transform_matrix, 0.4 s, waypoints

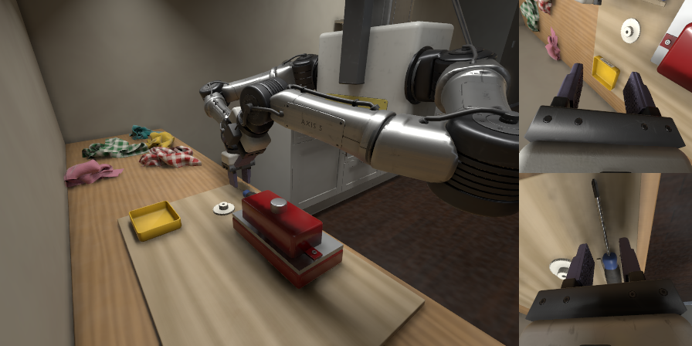R 358 -211 59, 0 0 -100, -100 0 0, 38. L 458 -37 233, 0 -70 -71, 1 71 -70, 58. Base. Camera 750 484 427, -52 -76 -40, -82 57 -3
right matrix: -0.002 -1.000 -0.004 0.358 -1.000 0.002 0.002 -0.211 -0.002 0.004 -1.000 0.059; gripper: 0.038
left matrix: -1.000 0.006 -0.004 0.458 0.007 0.710 -0.705 -0.037 -0.002 -0.705 -0.710 0.233; gripper: 0.058
base: 0.000 0.000 0.000

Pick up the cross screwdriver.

right matrix: 0.005 -1.000 -0.002 0.358 -1.000 -0.005 0.003 -0.211 -0.003 0.002 -1.000 0.027
left matrix: -1.000 0.006 -0.004 0.458 0.007 0.709 -0.705 -0.037 -0.002 -0.705 -0.710 0.233
